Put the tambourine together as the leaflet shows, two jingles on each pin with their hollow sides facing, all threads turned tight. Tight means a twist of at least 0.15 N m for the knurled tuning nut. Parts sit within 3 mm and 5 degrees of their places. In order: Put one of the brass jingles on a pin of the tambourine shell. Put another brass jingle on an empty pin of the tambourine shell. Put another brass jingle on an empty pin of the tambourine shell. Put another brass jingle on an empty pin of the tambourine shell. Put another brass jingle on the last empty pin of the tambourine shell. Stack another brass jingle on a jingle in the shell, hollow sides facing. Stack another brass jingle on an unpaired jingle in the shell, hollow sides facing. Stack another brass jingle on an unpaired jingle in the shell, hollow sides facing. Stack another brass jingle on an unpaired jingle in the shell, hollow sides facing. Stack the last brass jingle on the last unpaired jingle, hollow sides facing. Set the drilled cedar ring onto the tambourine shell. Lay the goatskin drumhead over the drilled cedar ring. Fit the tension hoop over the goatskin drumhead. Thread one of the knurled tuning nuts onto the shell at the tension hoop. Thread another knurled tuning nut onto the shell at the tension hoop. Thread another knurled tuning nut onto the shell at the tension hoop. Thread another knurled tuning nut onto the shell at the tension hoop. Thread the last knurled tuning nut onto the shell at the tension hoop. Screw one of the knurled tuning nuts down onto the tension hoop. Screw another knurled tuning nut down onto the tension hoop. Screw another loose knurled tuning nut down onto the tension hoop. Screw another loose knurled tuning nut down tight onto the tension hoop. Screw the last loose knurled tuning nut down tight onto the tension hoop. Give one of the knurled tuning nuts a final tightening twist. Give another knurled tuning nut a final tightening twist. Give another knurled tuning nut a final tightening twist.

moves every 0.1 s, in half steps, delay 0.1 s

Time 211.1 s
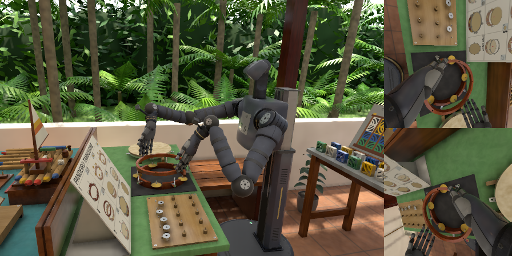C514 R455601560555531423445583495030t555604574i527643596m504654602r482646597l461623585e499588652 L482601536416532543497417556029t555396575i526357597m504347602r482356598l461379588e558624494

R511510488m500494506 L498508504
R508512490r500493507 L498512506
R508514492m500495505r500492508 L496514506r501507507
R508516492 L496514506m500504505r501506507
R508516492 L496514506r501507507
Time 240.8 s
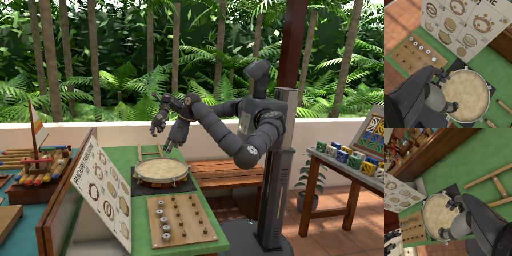C514 R459590582531541414427568506053t515515625i524583626m506583625r490540566l479539560e506589679 L478586518475576559525446580057t515489624i524417626m506417625r490460566l479461560e553582470

R489514532501452532500t500502500i500495500m500495500e504504506 L498494508435522483500t500497500i500502500m500502500r500500499l500500499e457408528
R491512532501452532500t500498500e504502506 L496496510437522481500i500503500m500503500r500500501l500499500e458410536
R490512534500452534500t500504499i500499499m500498499r500500499l500500499e502502504 L496500506439522481500t500497500i500504500m500504500r500500501l501500500e466408534
R490514534500452534500t500502500i500497500m500498500e500502500 L499510478453522488500t500499500i500501500m500501500r500500501e498428510
R491514532500452534500t500503500i500498500m500498500 L503520444472520493500t500495500i500503500m500502500r500500498l500500499e531456481
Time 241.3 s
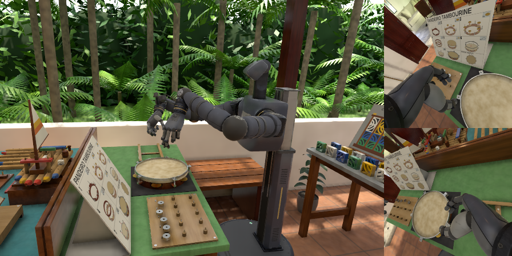C514 R456594592551554433415543469040t515519624i524575625m506575625r490540566l478539560e507591682 L478587518497600509539493592044t515483624i524424625m506425625r490460567l479461560e542556478

R493512528500452534500t500501500 L508532412488518495500t500498500i500501500m500501500r500500499l499500500e558482457
R493510528500452534500r500500501 L509538396498516500500t500497500i500503500m500502500l500500499e573506445
R493512530500452534500t500499500 L507540394500516500500t499500500i500501500m500500501r500500501l500500501
R494512534500450534500t500499500 L507538396500516500500i500499500
R494512534500450534500 L507538396500516502500i500499500
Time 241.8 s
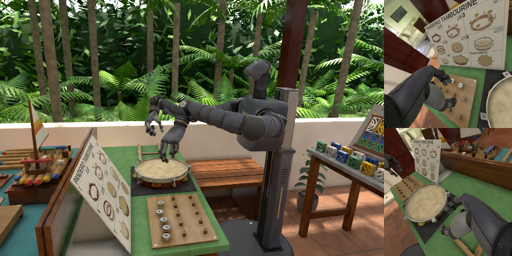C514 R454599601556572459428518433038t515521624i524573625m506573625r490540566l478539559e506590679 L479596492501600500554500584039t515480624i524427625m506426626r490460566l478461560e556553467

R493512532500452534500 L507536396500516502500
R495512532501452532500 L507536394500516500500m500500499
R497512532501452532500 L505538394500516500500
R494512534500452534500 L505538396500516502500
R494512534500452534500 L507536396500516502500
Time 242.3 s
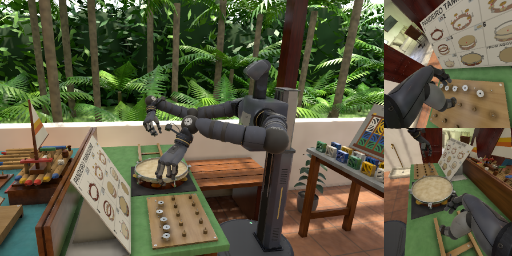C514 R452603611545588483463500407038t515520624i524573625m506573625r490540566l478539559e504588676 L481606463500600500566499575040t515481624i524426625m506426625r490460566l478461560e574561459

R496514534500452534500 L509536396500516500500
R498514534500452534500 L507538396500516500500
R496514534501452532500 L505542398498516502500
R496514534501452532500 L504546406498516502500e508508496
R497512532501456530500 L505556436e500508500
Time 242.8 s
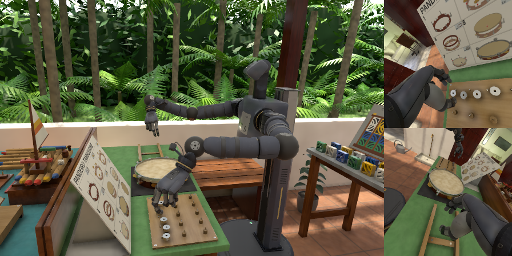C514 R450607622516599498513496401038t515520624i524573625m506573625r490540566l478539559e504585676 L483619433500600500578500563040t515481624i524426625m506425625r490460566l478461560e582566456

R499512530499460526500 L503564470500504500500e494514502
R499508522499470520500 L500556492e494512502
R499506514499482512500 L498538500
R500502506502492506500 L498518502
hold
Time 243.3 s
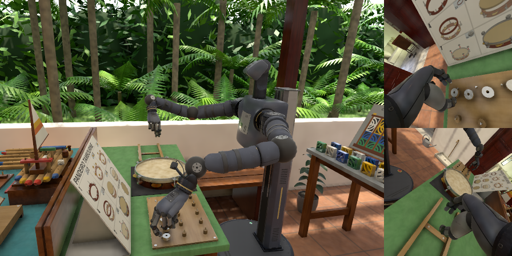C514 R449609627500600500536500407038t515520624i524573625m506573625r490540566l478539559e504585678 L483631429500600500579500561040t515481624i524426625m506425625r490460566l478461560e581568457

R500500500500500500500
L500500502
hold
hold
hold
L502512502
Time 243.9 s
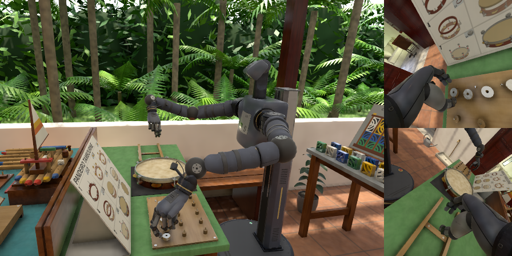C514 R449609627500600500536500407038t515520624i524573625m506573625r490540566l478539559e504585678 L483631429500600500579500561040t515481624i524426625m506425625r490460566l478461560e581568457

L502524504
L502526502
L500520500
L500512500
L500504500
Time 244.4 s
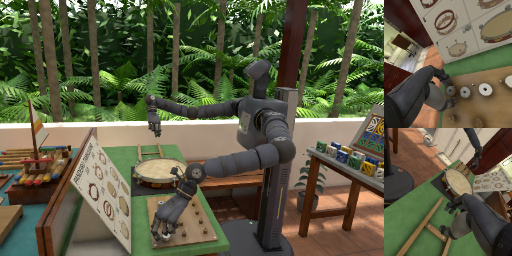C514 R449609627500600500536500407038t515520624i524573625m506573625r490540566l478539559e504585678 L483636429500600500579500561040t515481624i524426625m506425625r490460566l478461560e580570457

hold
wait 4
Lt500491500i500509500m500508500
Lt500488500i500512500m500511500
Lt500488500i500513500m500512500
Lt501498500i500502500m500501500l501500499
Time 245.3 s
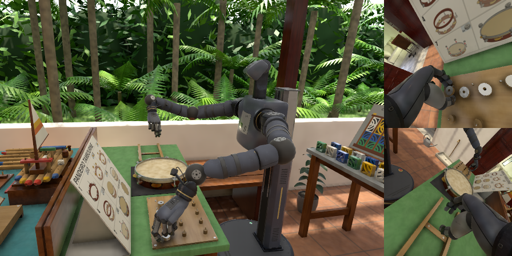C514 R449609627500600500536500407038t515520624i524573625m506573625r490540566l478539559e504585678 L483637429500600500579500561026t515474625i524433626m506432625r490460566l478461560e580570457

Lt501493498i499503499m500502499r500500498l501500498
Lt501487495i499505497m500505497r500500497l501500497
Lt501484495i499507497m499507497r500500497
Lt501492497i499504498m499505498r500500497l501500497
Lt501491498i499505499m500506498r500500497
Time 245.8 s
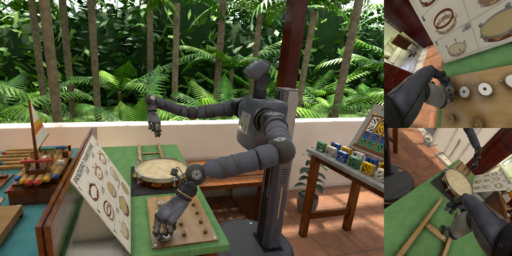C514 R449609627500600500536500407038t515520624i524573625m506573625r490540566l478539559e504585678 L483637429500600500579500561016t515468624i524438624m506435625r490460563l479461557e580570457

Lr500500497l500500498
Lr500500497l500500498
hold
Lt500490497i499504499r500499497l500499498
L500492500
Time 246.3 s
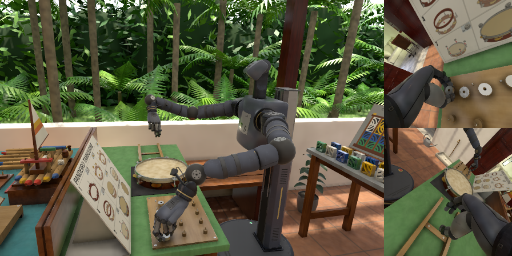C514 R449609627500600500536500407038t515520624i524573625m506573625r490540566l478539559e504585678 L483637429500600500579500561017t515469624i523439625m507436625r491460559l479461554e580570457

L500476500
L500452500r499499499l500499499
L502428502
L495420518500498500500
L484430545500496500500r500499499l500499499
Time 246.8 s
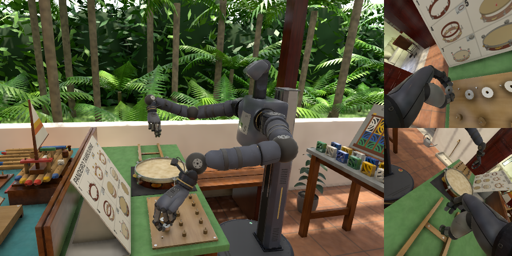C514 R449609627500600500536500407038t515520624i524573625m506573625r490540566l478539559e504585678 L483625429500600500579500562017t515469624i523438625m507436625r490459557l478459552e582568456

L471454573500494500500
Re500502500 L464480592500490500500e466488508
L459496602500490500500e453488512
L461500602500490500500t500489496i500505498r500499500
L461500602500490498500t500487496i500506498m499507498
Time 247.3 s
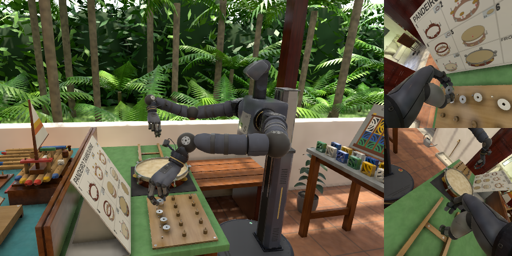C514 R449609627500600500536500407038t515520624i524573625m506573625r490540566l478539559e504585678 L474616452499600500574500567016t515468624i523438625m507436625r490458556l478458551e575564458

L461500602500490498500t501485495i499507498
L461500602500490500500t501487497i499505499e435494529
L461500602500492500500t501486496i499506498m500508497e430492535
L461498602500492500500t500491498i499504499m500506498e428494541
L461500602502490500500e428496547
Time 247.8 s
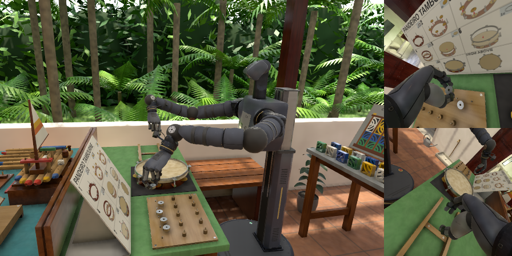C514 R449609627500600500536500407038t515520624i524573625m506573625r490540566l478539559e504585678 L464616480500600500567500574016t515468624i524439625m506436625r490457556l478458551e558563465

Re500494504 L461500600502490500500
L461498602500490500500
L461500602500490500500
L461502602500490500500
L461498602500490500500
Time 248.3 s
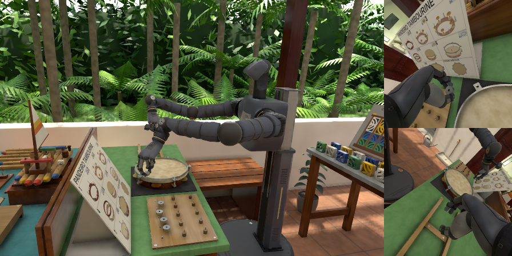C514 R449609627500600500536500407038t515520624i524573625m506573625r490540566l478539559e504585679 L453616508500600500560500580016t515469624i523439625m506436625r490457556l478458551e538563481

L461498602500490500500e438500587
L463500602500490500500e444500593
L463500602500492502500e449502598
L461498600500492502500e455500606
L461496600500490500500
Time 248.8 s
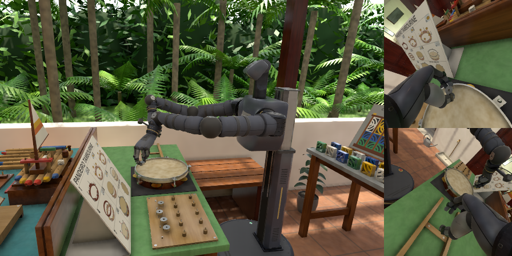C514 R449609627500600500536500407038t515520624i524573625m506573625r490540566l478539559e504585679 L443616536500600500552500585016t515469624i523439625m506436625r490457556l478458551e522564505

L466498595500490500500
L470500581500492502500
L477504559500494502500
L486510533
L493512514
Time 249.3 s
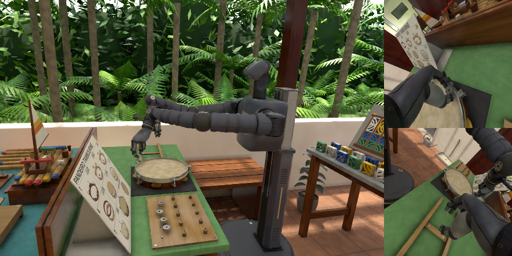C514 R449609627500600500536500407038t515520624i524573625m506573625r490540566l478539559e504585679 L435617558500600500546500589016t515469624i523439625m506436625r490457556l478458551e515565535

L498508504
L500504500
hold
hold
hold
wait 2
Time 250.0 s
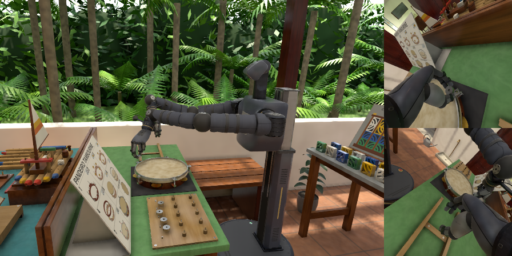C514 R449609627500600500536500407038t515520624i524573625m506573625r490540566l478539559e504585679 L434618558499600500546500589016t515469624i523439625m506436625r490457556l478458551e515566538

L500504500
L500510502
L502512502
L502512500
L500510498
L500508500
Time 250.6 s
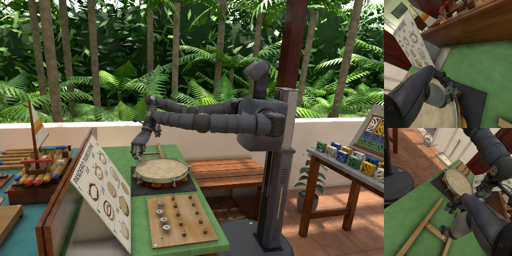C514 R449609627500600500536500407038t515520624i524573625m506573625r490540566l478539559e504585679 L434621559499600500546500589016t515469624i523439625m506436625r490457556l478458551e515568538

L500508500
L500508500
L500508500
L502506500
L500506500t501489496m500506497
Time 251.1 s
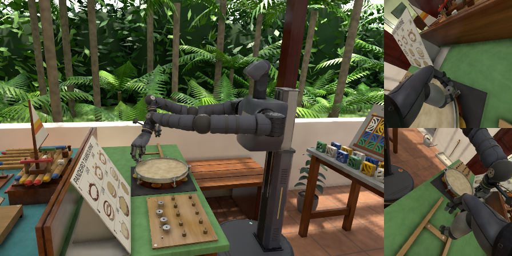C514 R449609627500600500536500407038t515520624i524573625m506573625r490540566l478539559e504585679 L434623559499600500546500589016t514469624i523439625m506436625r490457556l478458551e515569538

R500500500 L500506500t501487496i499505498m500507497
Lt501486496i499506498m500508497
Lt501486496
L500502500
L500492500
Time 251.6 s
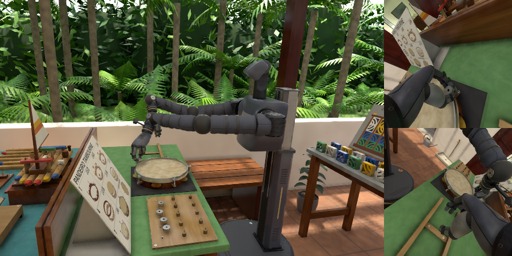C514 R449609627500600500536500407038t515520624i524573625m506573625r490540566l478539559e504585679 L434623559499600500546500589016t515468624i523439625m506436625r490457556l478458551e515569538

L500480500
L500474500t500491498i500503499m500506498
L502476500
L500486500
Li499503499
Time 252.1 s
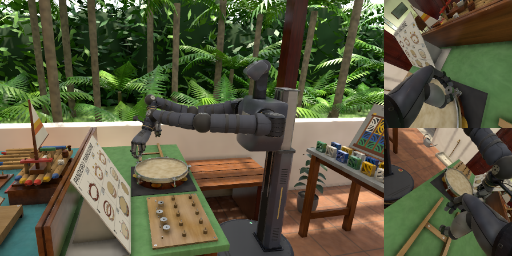C514 R449609627500600500536500407038t515520624i524573625m506573625r490540566l478539559e504585679 L434618559499600500546500589016t514469624i524439625m506436625r490457556l478458551e515567538

hold
hold
L502500500
hold
hold
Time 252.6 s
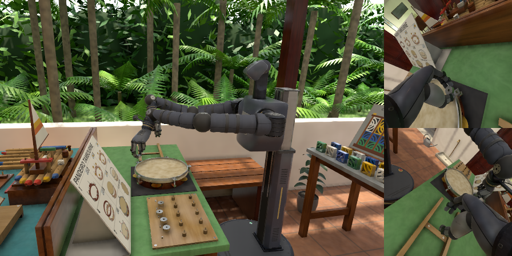C514 R449609627500600500536500407038t515520624i524573625m506573625r490540566l478539559e504585679 L434618559499600500546500589016t514469624i523439625m506436625r490457556l478458551e515567538

hold
L500506500
L500514502
L500516502
L500512500
L502510500
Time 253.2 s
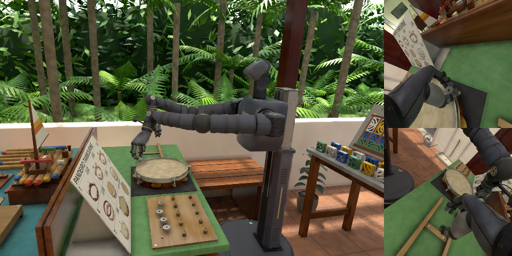C514 R449609627500600500536500407038t515520624i524573625m506573625r490540566l478539559e504585679 L434621559499600500546500589016t514469624i523439625m506436625r490457556l478458551e515568538

L502510500
L500508498
L500506500
L500506500
L500508500
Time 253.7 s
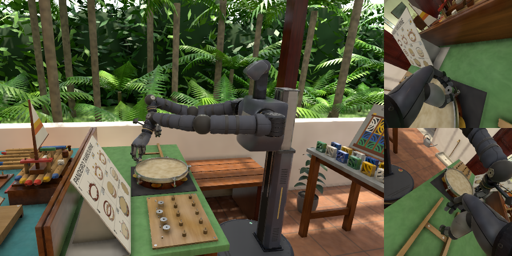C514 R449609627500600500536500407038t515520624i524573625m506573625r490540566l478539559e504585679 L434623559499600500546500589016t514469624i523439625m506436625r490457556l478458551e515569538

Lt501489496i499504499m500507497
Lt502487496i499505499
Lt502485496m500508497
hold
L500504500t502485495
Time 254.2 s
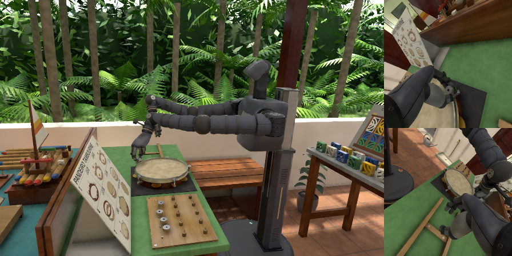C514 R449609627500600500536500407038t515520624i524573625m506573625r490540566l478539559e504585679 L434623559499600500546500589016t515468624i523439625m506436624r490457556l478458551e515570539

L500494500e498488502
L500480500
L500474500t500489496m500507497
L502478500t500492498i499504499m500506498
L500486500
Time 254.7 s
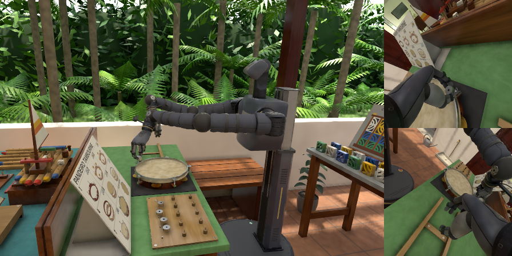C514 R449609627500600500536500407038t515520624i524573625m506573625r490540566l478539559e504584679 L434619559499600500546500589016t515468624i523439625m507436625r490457556l478458551e515567538

hold
L500500500t500490497
hold
hold
hold
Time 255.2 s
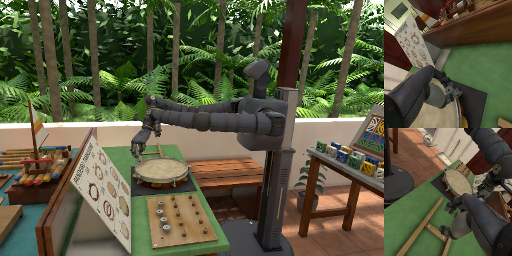C514 R449609627500600500536500407038t515520624i524573625m506573625r490540566l478539559e504584679 L434618559499600500546500589016t515469624i523439625m507436625r490457556l478458551e515566538

hold
L500506498
L500512498
L500514498
L500512498
L500510500
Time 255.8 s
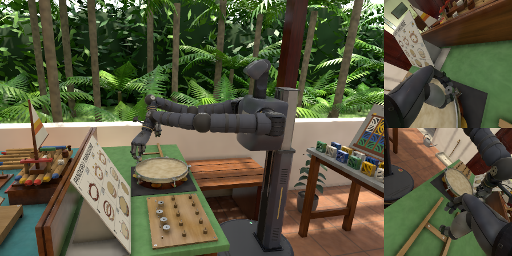C514 R449609627500600500536500407038t515520624i524573625m506573625r490540566l478539559e504584679 L434621559499600500546500589016t515469624i523439625m507436625r490457556l478458551e515567538

L500510500
L500508500
L500508500
L502506500
L502506502
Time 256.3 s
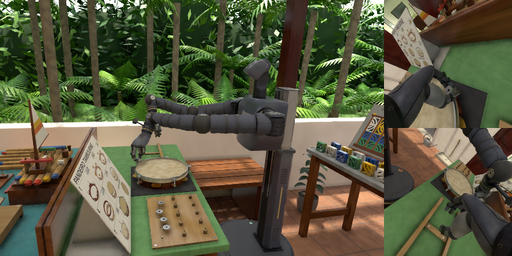C514 R449609627500600500536500407038t515520624i524573625m506573625r490540566l478539559e504584679 L434623558499600500546500589016t515469624i523439625m507436625r490457556l478458551e515569538

L500508500t500489497i500505498m499507497
Lt500488497
Lt501486496i499506498m500508497
Li499505498
L500502500
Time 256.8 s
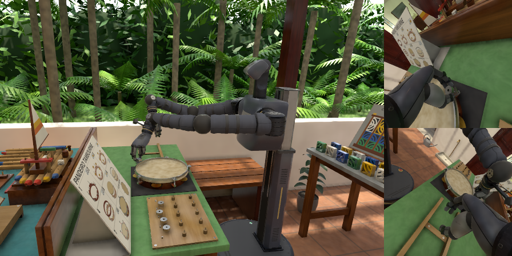C514 R449609627500600500536500407038t515520624i524573625m506573625r490540566l478539559e504584679 L434623558499600500546500589016t514469624i523440625m506436624r490457556l478458551e515569538

L500492500
L500480500
L500472500t501488496i499504499m499507497
L502476500t501491497i499502499m499505498
L502488500
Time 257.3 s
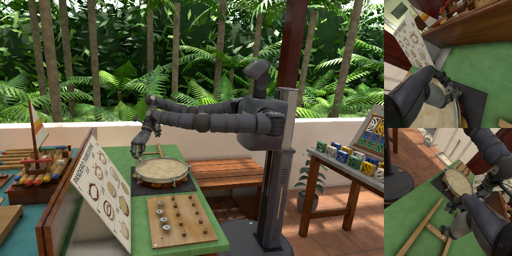C514 R449609627500600500536500407038t515520624i524573625m506573625r490540566l478539559e504584679 L434619559499600500546500589016t515468624i524439625m506436625r490457556l478458551e515567538

Li500503499
Lt500491498
hold
hold
hold
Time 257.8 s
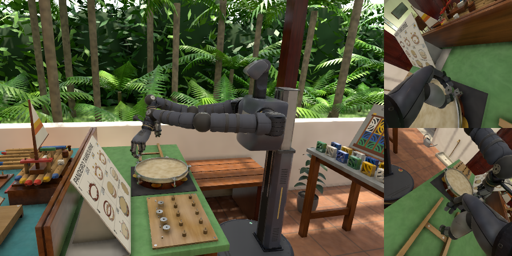C514 R449609627500600500536500407038t515520624i524573625m506573625r490540566l478539559e504584679 L434618559499600500546500589016t515469624i524439625m506436625r490457556l478458551e515566538

hold
L498506502
L498512504
L500514502
L500512500
L500512500
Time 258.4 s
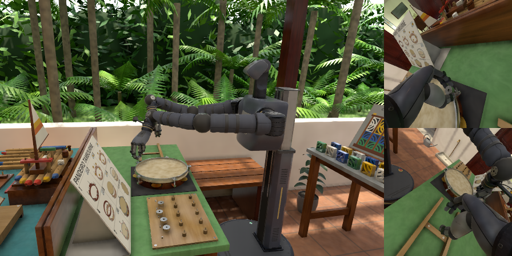C514 R449609627500600500536500407038t515520624i524573625m506573625r490540566l478539559e504584679 L434621559499600500546500589016t515469624i524439625m506436625r490457556l478458551e515568539

L500510500
L500508500
L500506500
L502506500
L502506500
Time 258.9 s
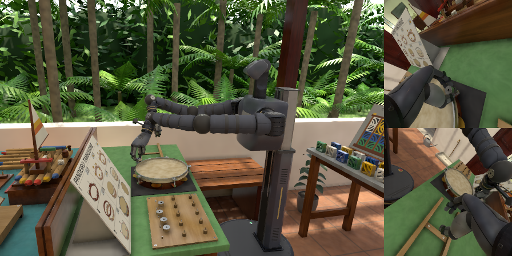C514 R449609627500600500536500407038t515520624i524573625m506573625r490540566l478539559e504584679 L434623559499600500546500589016t515469624i524439624m506436625r490457556l478458551e515569539

L500506500t500490497i499504499m500506498
Lt500488497i499505499m500507498
Lt500487496m500508497
Lt501486496i499506499
L500502500
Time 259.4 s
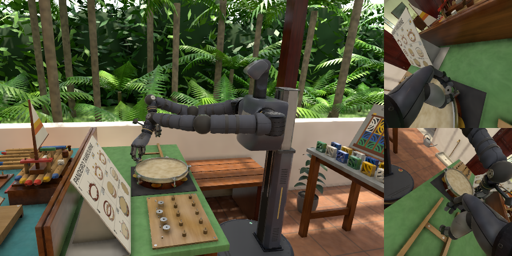C514 R449609627500600500536500407038t515520624i524573625m506573625r490540566l478539559e504584679 L434623559499600500546500589015t515468624i524440625m506436625r490457556l478458551e515569539

L500492500i499505498
L502480500
L500472500t500489496i499504498m500507497
L500476500t500491497i499503499m500506498
L502488500
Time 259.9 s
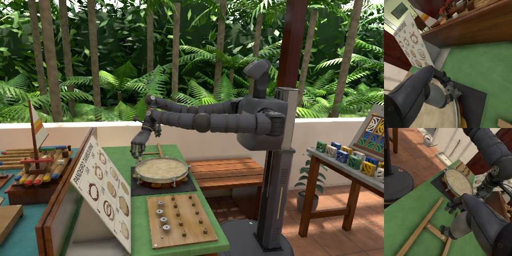C514 R449609627500600500536500407038t515520624i524573625m506573625r490540566l478539559e504584679 L434619559499600500546500589016t515468624i524439625m506436624r490457556l478458551e515567539

hold
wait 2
L500500500
hold
hold
L500506500
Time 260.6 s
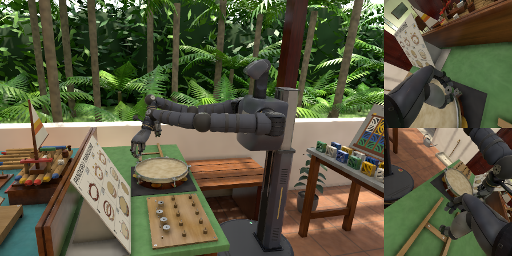C514 R449609627500600500536500407038t515520624i524573625m506573625r490540566l478539559e504584679 L434618559499600500546500589016t515469624i524439625m506436625r490457556l478458551e515567539

L498512502
L498514502
L500514500
L502512498
L502508498
